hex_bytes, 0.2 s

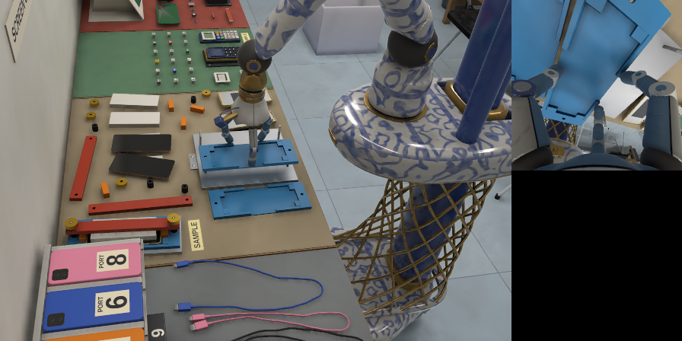R 35 818 1028, 0 100 6, -18 -6 98, 87, tips 0 -61 146, 39 26 146, -38 26 146. Base. Camera 892, 4 66 75, 100 -7 0

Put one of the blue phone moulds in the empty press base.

7F47FD8428008008007E3800800800800800800800800800800800800
